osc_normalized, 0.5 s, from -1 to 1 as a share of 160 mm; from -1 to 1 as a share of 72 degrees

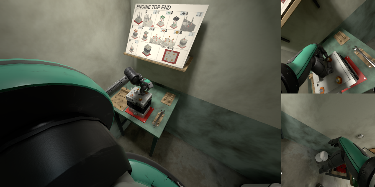R 378 -440 493, 0 0 -100, 100 0 0, 96, tips 15 -12 123, 21 106 124, 4 106 125, -13 107 122, -28 104 102. L 418 343 186, 0 0 -100, -100 -7 0, 10, tips 18 -29 106, 18 -64 108, 7 -43 74, -10 -40 66, -21 -39 59. Base. Head 43 45. Camera 63 55 640, 51 48 -71, 68 -73 -1

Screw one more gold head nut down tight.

[0.000, 0.000, 0.000, 0.000, 0.000, 0.000, -1.00, 0.000, 0.000, 0.000, 0.000, 0.000, 0.000, 0.000, 0.000, 0.000, 0.000, 0.000, 0.000, 0.000, 0.000, 0.000, -0.013, -0.006, 0.008, -0.002, -0.001, 0.408, 0.95, 0.000, -0.032, 0.000, 0.007, 0.025, 0.001, 0.000, 0.000, 0.000, 0.000, 0.000, 0.000, 0.000, 0.000, 0.000, 0.000, 0.000, 0.000, 0.000, 0.000]
